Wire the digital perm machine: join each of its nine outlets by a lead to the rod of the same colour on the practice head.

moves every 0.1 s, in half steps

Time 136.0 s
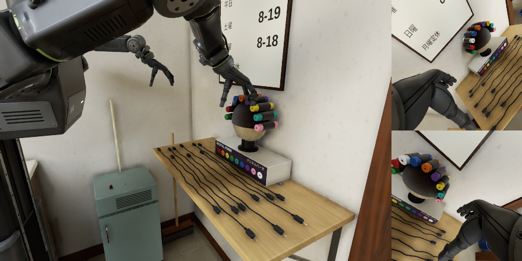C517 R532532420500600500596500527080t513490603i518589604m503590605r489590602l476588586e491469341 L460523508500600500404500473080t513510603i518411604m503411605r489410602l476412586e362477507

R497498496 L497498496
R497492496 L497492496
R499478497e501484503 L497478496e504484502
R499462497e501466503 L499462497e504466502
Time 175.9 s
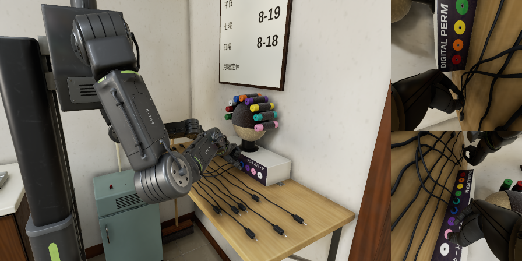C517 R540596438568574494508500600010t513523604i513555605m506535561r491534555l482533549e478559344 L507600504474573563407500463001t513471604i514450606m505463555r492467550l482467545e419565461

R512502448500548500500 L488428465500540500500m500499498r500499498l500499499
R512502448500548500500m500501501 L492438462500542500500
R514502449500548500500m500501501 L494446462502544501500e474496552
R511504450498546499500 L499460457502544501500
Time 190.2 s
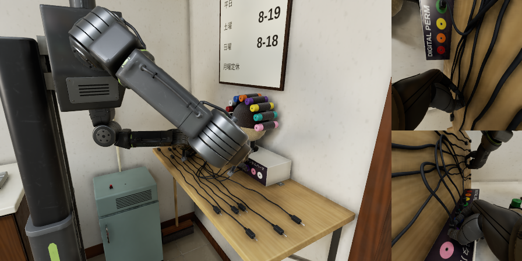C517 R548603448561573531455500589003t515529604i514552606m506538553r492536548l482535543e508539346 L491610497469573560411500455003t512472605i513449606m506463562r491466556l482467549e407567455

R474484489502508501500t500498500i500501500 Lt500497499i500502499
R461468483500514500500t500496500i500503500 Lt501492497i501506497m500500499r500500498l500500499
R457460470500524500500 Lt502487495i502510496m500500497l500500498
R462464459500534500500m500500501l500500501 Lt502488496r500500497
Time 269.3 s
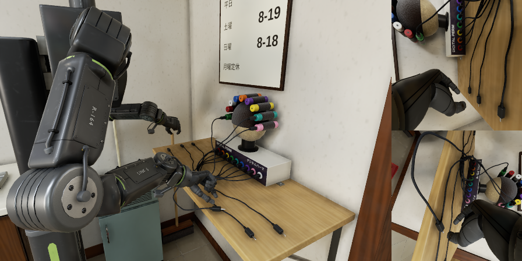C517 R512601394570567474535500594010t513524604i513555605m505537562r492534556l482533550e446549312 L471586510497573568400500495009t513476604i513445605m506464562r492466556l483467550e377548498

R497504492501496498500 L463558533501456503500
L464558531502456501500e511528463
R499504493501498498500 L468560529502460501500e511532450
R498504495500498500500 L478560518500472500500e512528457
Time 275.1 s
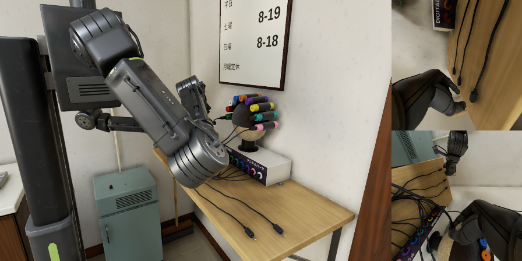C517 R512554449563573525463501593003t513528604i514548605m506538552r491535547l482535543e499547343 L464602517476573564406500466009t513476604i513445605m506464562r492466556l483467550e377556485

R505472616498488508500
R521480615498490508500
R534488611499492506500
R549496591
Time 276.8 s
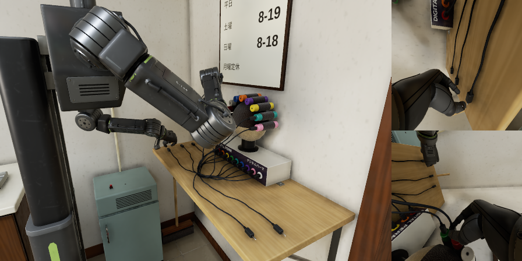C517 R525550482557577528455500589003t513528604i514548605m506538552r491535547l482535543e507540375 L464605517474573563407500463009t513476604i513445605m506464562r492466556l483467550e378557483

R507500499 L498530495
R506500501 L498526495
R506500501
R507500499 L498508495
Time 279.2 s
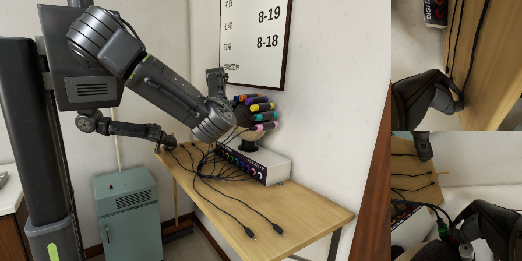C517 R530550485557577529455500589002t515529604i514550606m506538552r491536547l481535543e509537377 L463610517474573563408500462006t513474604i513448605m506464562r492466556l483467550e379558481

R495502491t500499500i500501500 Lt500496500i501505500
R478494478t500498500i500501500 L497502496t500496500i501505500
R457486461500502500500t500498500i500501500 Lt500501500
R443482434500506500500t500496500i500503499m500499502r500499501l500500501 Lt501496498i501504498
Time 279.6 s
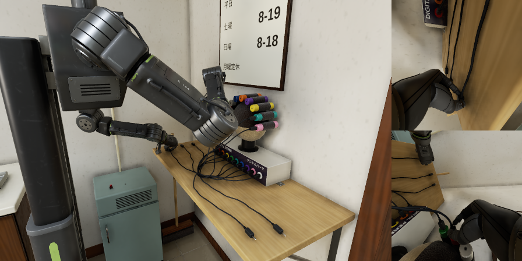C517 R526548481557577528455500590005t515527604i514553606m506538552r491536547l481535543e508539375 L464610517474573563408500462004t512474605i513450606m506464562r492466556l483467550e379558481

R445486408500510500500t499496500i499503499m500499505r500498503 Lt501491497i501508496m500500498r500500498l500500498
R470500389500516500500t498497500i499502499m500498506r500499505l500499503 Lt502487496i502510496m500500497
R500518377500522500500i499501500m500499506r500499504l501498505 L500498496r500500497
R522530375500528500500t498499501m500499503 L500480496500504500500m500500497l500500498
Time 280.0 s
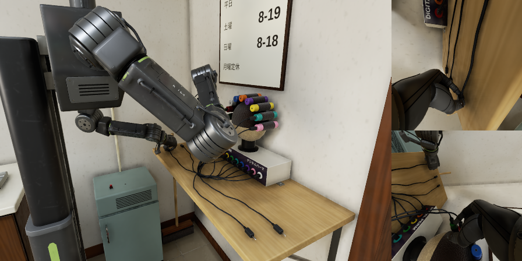C517 R522548463560577523465500594009t514524604i513556605m506536559r491534552l482533547e506543361 L463609517474573563408500462002t513472604i514451605m506463559r492466553l482467548e378558481

R532536373500530500500m500500503r500500502l501500503 L501460494500510500500i501511496m500500497r500500498
R534536374501530498500l501500501 L503434490500518500500t501490497r500500498l501500498
R534536374499530497500r500500502l500500501 L505416485502526501500
R534538372499530497500m500501502l500500501e469502431 L512412475502534501500m500500497r500500498l500500498
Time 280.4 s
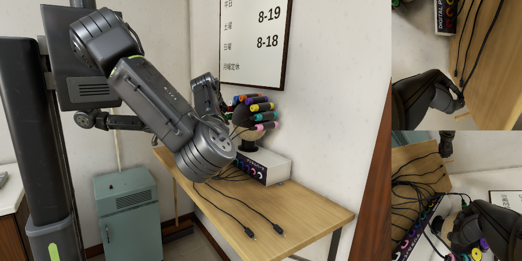C517 R528554441564576512482500598010t513523605i513556605m506536561r491534553l482533549e501544340 L464597516481573565404500473002t513472604i514451605m506463557r492467551l483467546e375555485

R534538372498530499500r500500502l500500502e468498433 L522418464502540501500
R535538370500530500500 L533430456500544500500r500500498l500500498
R535540370501530498500 L538438450500544500500
R536542373501534498500 L539442448500544500500m500499499r499499498l500499499
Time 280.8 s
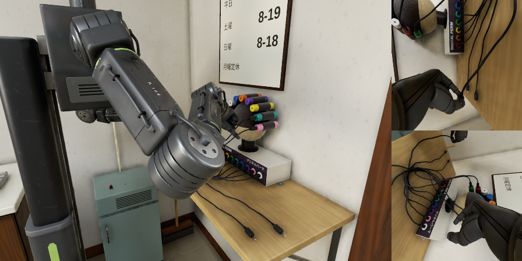C517 R534560419565576501499500600010t513523605i513556605m506537563r491534555l482533550e493539320 L471584509499573568400500499002t513472604i514451605m506463554r492467549l482467544e374550493

R535546379499538497500 L539442448502544501500
R534550396499542497500 L539442448500546500500
R529554414498544499500 L538444450500546500500
R527554431498546499500 L539444448500546500500m500500499r500499499l500499499
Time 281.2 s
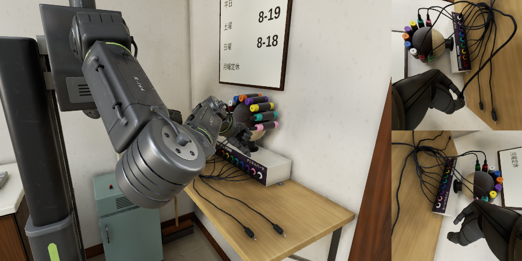C517 R540568402564575485523500597010t513523605i513556605m506537563r491534555l482533550e485535309 L478573500518573566403500526002t513472604i514451605m506462553r491466548l482466544e378547501

R528554440499548497500 L541444449500544500500
R527554442499548497500 L543444450500544500500
R527554442499548497500 L545444449500544500500
R526554444498548499500 L551442447500546500500
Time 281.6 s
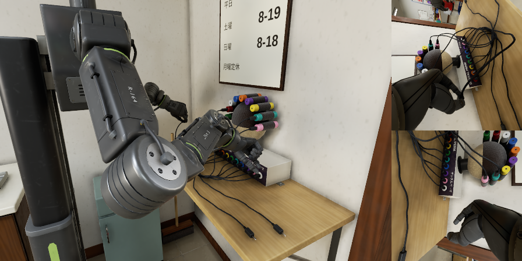C517 R544577392558574467549500587010t513523605i513556605m506537563r491534555l482533550e479541311 L487563492534573559414500551002t513472604i514451605m506462552r491465547l482465543e385543508

R526556444498548499500 L558442446500546500500
R526554444498548499500 L567442446500546500500
R526554444499548497500 L571440446500546500500
R526554444499548497500 L574440445499546502500
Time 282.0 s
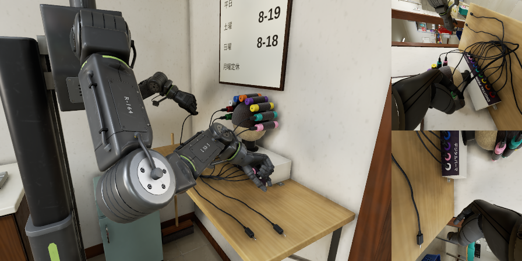C517 R549586383547574451572500570010t513523605i513556605m506537563r491534555l482533550e474548316 L499552484549573548431499572002t513472604i514451605m506462552r491465547l482465543e400541513

R525556445501546498500 L576440446497544501500
R524558447500544500500 L585444451498544499500
R524560452500542500500 L594450459498540499500
R515560465498530499500 L596466478500528500500
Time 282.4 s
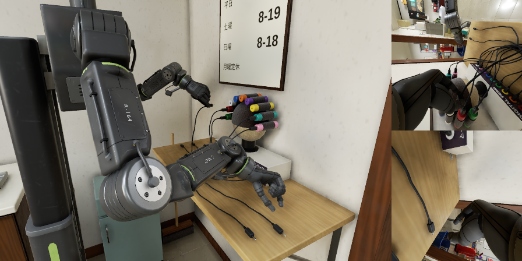C517 R553596373533573441588500548010t513523605i513556605m506537563r491534555l482533550e472553323 L514543476559573534451499587002t513472604i514451605m506462552r491465547l482465543e418536515

R507558481 L589486495500516500500
R500542491500506500500 L572498504
L551504505
L526504502
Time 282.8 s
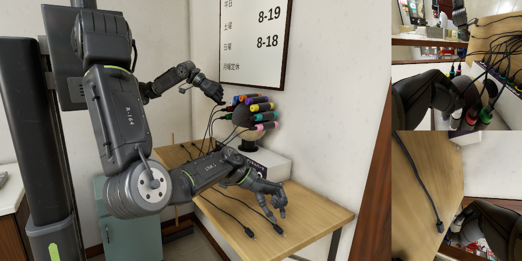C517 R554602372530573439590500544010t513523605i513556605m506537563r491534555l482533550e471555326 L526542478561573531455500589002t513472604i514451605m506462552r491465547l482465543e429534513

L511502496
Lt502490497r500499499
hold
hold
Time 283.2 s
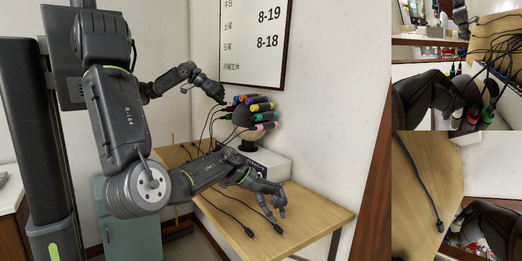C517 R554602372530573439590500544010t513523605i513556605m506537563r491534555l482533550e471555326 L527542478561573531455500589002t513472604i514451605m506462552r492464547l482465543e430534513

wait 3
L497502492
hold
hold
R497512496500506500500 L497504492
R496522496500512500500 L496506489
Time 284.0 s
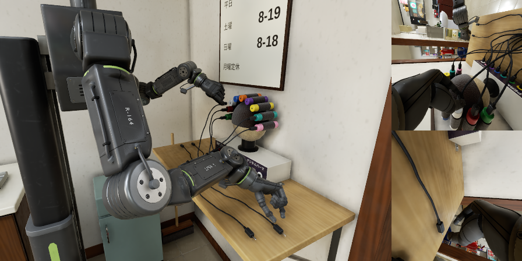C517 R554602372530573439590500544010t513523605i513556605m506537563r491534555l482533550e471556327 L527542478561573531455500589002t513472604i514451605m506462552r492464547l482465543e430534513

R495532497500512500500 L498506490
R495534497500508500500 L501504494
R497532496 L506502496
R498526495 L508500497
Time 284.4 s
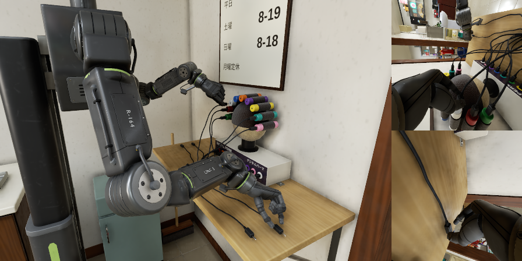C517 R553607372526573437592500539010t513523605i513556605m506537563r491534555l482533550e470558331 L528543478561573531455500589002t513472604i514451605m506462552r492464547l482465543e430534513

R498518495 L508500497
L508500497
L508500497
L506498496
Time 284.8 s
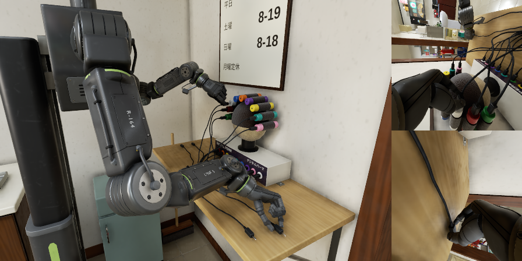C517 R553609372526573437592500539010t513523605i513556605m506537563r491534555l482533550e470558331 L529542478561573531455500589002t513472604i514451605m506462552r492464547l482465543e431534512

hold
L503500495
hold
L502502496
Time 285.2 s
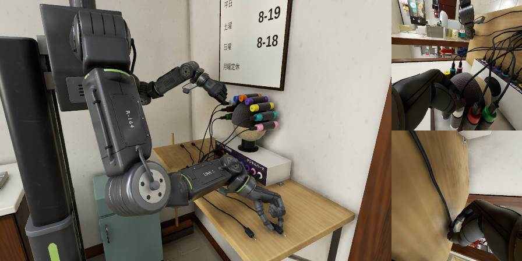C517 R553609372526573437592500539010t513523605i513556605m506537563r491534555l482533550e470558331 L530542478561573531455500589002t514472604i514451605m506462552r492464547l482465543e432533512

hold
Lt500486495i502513495m500500501r500500501
L503502499t501476490i504523489l500500501
L506502501t503470484i506529483
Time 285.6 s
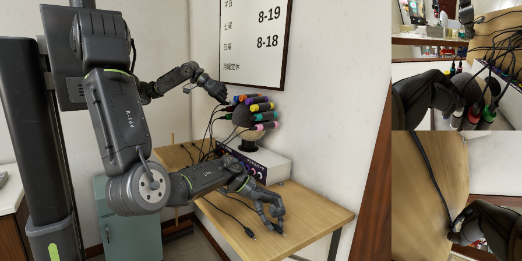C517 R553609372526573437592500539010t513523605i513556605m506537563r491534555l482533550e470558331 L530542479561573531455500589002t514471604i514451605m506462553r492464547l482465543e432533512

L510502503i506530483
L510502503t503470484i506530482l500500499
L511502505t503471485m500500499r500500499
L513504506
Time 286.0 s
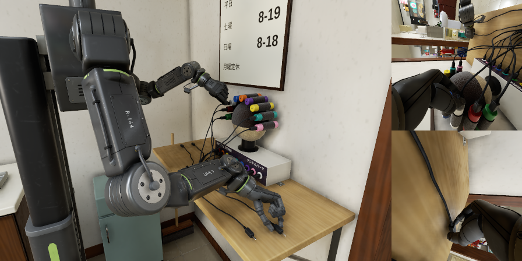C517 R553609372526573437592500539010t513523605i513556605m506537563r491534555l482533550e470558331 L531542479561573531455500589001t514470603i514451605m506462553r492464547l481465543e432533512

R501504498 L514504507
L516504508
hold
L509504504
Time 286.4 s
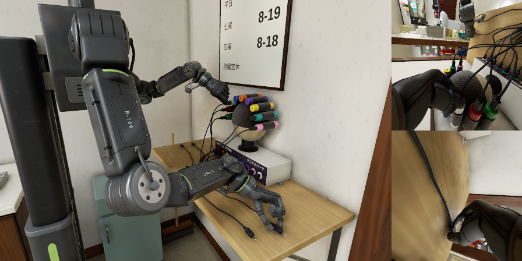C517 R553609372526573437592500539010t513523605i513556605m506537563r491534555l482533550e470558332 L532542480561573530456500590001t515470604i514451605m506462552r492464547l481465542e433532512

hold
hold
hold
R501506498t500506500i500495500 L504504500t500485494i503517493
R501508498 L500504496t499500500i500501500
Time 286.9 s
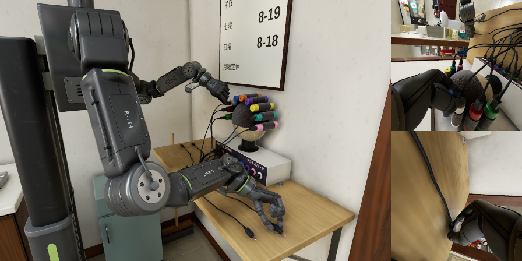C517 R553609372526573437592500539007t513526605i513553606m506537563r491534555l482533550e470558332 L533541480561573531455500589001t516470604i519451606m506462552r492464547l481465542e433532512

Rt500506500i500495500 L496504494t499501500i498499500
Rt500506500i501494500 L489504490t498502500
Rt500502499i500498499 L469494482t500502500i498499499
Rt501507498i501494498m500500499l500500499 L443484476t500503500i499499499
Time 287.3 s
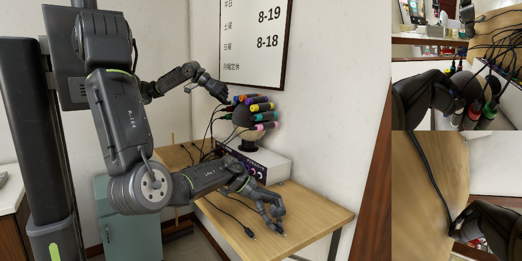C517 R554610373526573437592500539003t512528605i513551606m506537563r491534555l482533550e470558332 L530541480561573531455500589005t515473604i514447606m506462552r492464547l481465542e432533513

Rt502511496i502490496m500500497r500500498l500500498 L411486481499492502500i499498499
R496502494t502513496i502488496l501500498 L394498492499484502500t499503500m500500502r500501501l500500501
Rt502510497i502490497m500500497r500500498l501500498 L394524515501472503500m500501505r500502503
R498498495t501507498i501493498m500500497r500500498l501501498 L405546533501462503500t498502501m500502506r500501505l500501503
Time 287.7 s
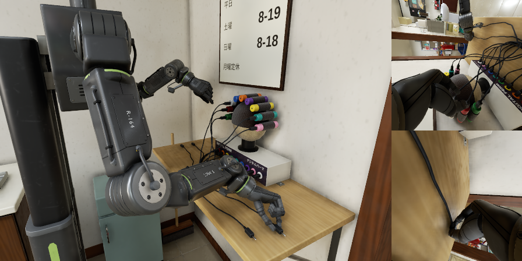C517 R553610372526573437592500539002t513529605i514550605m506537559r492534553l482533548e470558332 L513542481557573537445500583009t514476604i513446605m506463555r492466549l481465543e420534516

R498482495500496500500t501506498i501494498r500500498l500500498e522502515 L417562546501456503500m500501506l501502505
R497462496500490500500m500500497r500500498l500500498e521496502 L423568551502454501500r500500502l501501504
R494438499500482500500r500501498l500500498e521488488 L425568552502454501500m499499503r500499503l500500502
R491420505500474500500e522482482 L431568553502454501500m499500502l500500501
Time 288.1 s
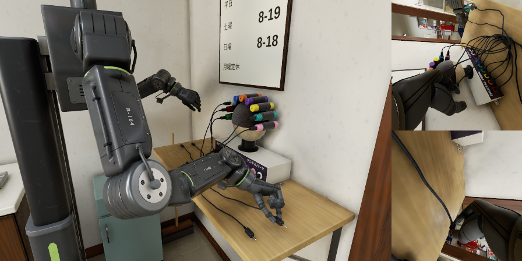C517 R553601373531573439589500545002t513529605i513550605m506537556r492534551l482533546e471556327 L499553492545573551424501565009t513477605i513445605m505464560r492465553l482466548e402537516

R482418518500466500500l500501499e523480480 L447566554502454501500r500500502l500500501
R474424530500460500500t501508498i501493498r500501499 L466568555501452503500m500500502r500500501
R469436540500458500500t501509497i501491497m500500499l500501499 L483568556501452503500r500501501l500500501
R466444546502458501500t501510497i501490497m500500498r500501498 L496568558502452501500
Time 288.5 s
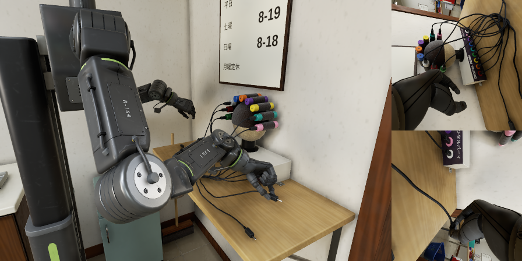C517 R549588380545573448576500566002t513529604i513550605m506537556r492535549l482534545e472550318 L493564503528574562409501541009t513477605i513445605m505464562r492466554l482466549e392541512

R467450548502458501500t501511496i501489496l500501498 L500568558504452502500
R465450548502456501500t501512496i502488496m500500498r500501498 L503568557502452501500r500500501l501501501
R465450548500456500500 L503568557502452501500
R465450548501456498500 L502568559502454501500
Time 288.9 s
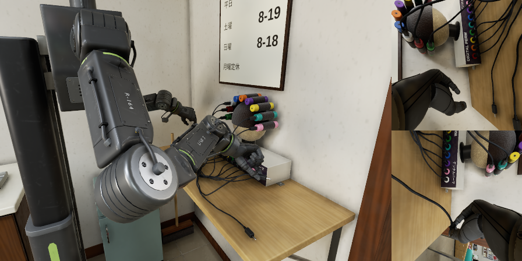C517 R543578390557573462555501583001t513529604i513550605m506537553r492536547l482535543e475545313 L493575514509573567401500513009t513477605i513445605m505464563r492466555l482467550e393548505

R467450548501456498500 L502566559502454501500
R468450547502456501500 L502566559502454501500
R468450547502456501500 L504566560502452501500
R468450547502456501500 L504566560502452501500
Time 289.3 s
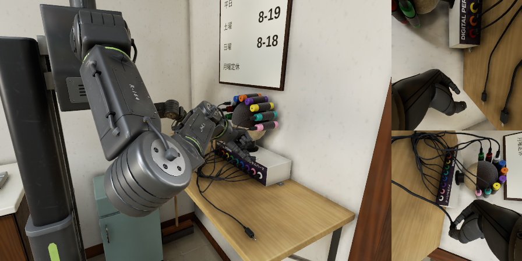C517 R538568401565573479531500595001t513529604i513550605m506537553r492536547l482535543e480540311 L493587526489573567401500484009t513477605i513445605m505464563r492466555l482467550e398553499

R472450548500458500500 L506570559500454500500
R475450550500456500500 L510570556500460500500
R483448556502456501500 L517566542500472500500
R489448562502456501500 L519558525
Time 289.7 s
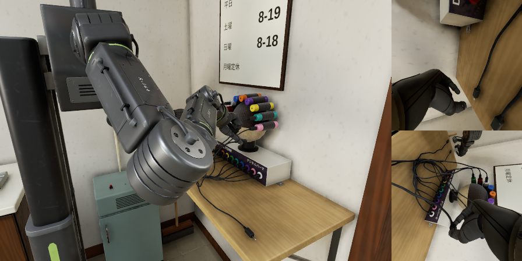C517 R533559412568573496504501600001t513529604i513550605m506537553r492536547l482535543e488536312 L495598535474573563407500462009t513477605i513445605m505464563r492466556l482467550e407557493

R494446566503456499500 L513538509
R496446567503456499500 L506518501
R496444567502456501500
R499444569502456501500
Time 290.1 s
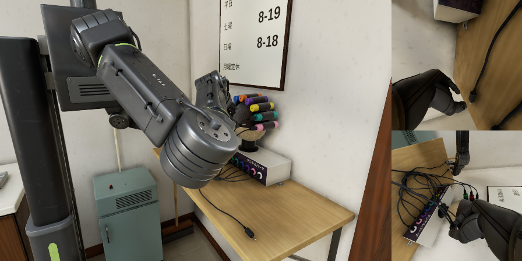C517 R532549426566573515477501597001t513529604i513550605m506537553r492536547l482535543e498533319 L496602536474573563408500462009t513477605i513445605m505464563r492466556l482467550e410557492

R509446576502456501500
R523454580502460501500
R540470573502472501500
R552486562502484501500
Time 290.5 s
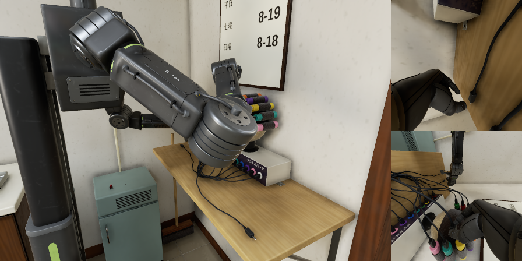C517 R537542440561574529457501590001t513529604i513550605m506537553r492536547l482535543e508531331 L496602536474573563408500462009t513477605i513445605m505464563r492466555l482467550e410557492

R550500543
R540504527503498499500
R523504512
Rt502510497i502490497m500501499
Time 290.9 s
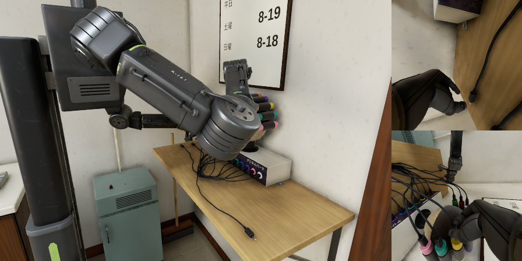C517 R543542446561573530455501589001t513529604i513550605m506537553r492536547l482535543e511531338 L496602536474573563408500462009t513477605i513445605m505464563r492466555l482467550e410557492

Rt501507498i501493498m500501500
Rt501505499i500494499m500500501r500499501l500499501
Ri500494498m500499502
Rm499499502r500499502l501499502
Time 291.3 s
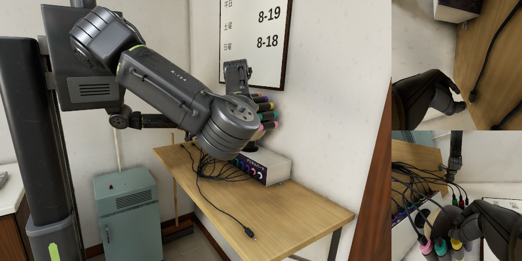C517 R543542446561573530455501589002t513529605i513550606m506537554r492535548l481534544e511531339 L496602536474573563408500462009t513477605i513445605m505464563r492466555l482467550e410557492

Rm499500502
L499500497
R501500494 L498498499
hold
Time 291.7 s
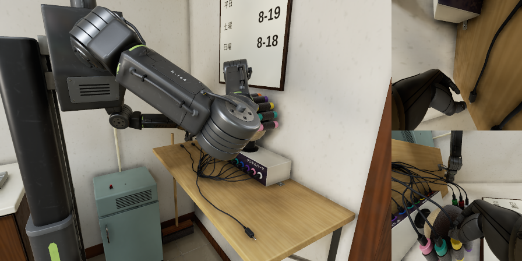C517 R543542446561573530455501589003t513528605i513550605m505537556r492535550l482534545e511531339 L496602537474573563408500462009t513477605i513445605m505464563r492466555l482467550e410557492

hold
hold
R501502494 L498510495502496501500
R503504495 L497520492502494501500
L497528492502494501500
